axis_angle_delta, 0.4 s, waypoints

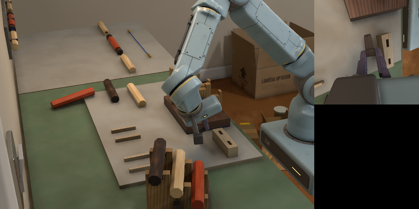R 474 77 69, -34 -32 -89, -94 5 35, 18. Camera 906 1202 751, -24 -86 -45, -96 29 -4

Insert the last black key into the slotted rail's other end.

position: -2.3 2.4 2.4; rotation: 0.52 0.55 0.65 37.7; gripper: 0.0
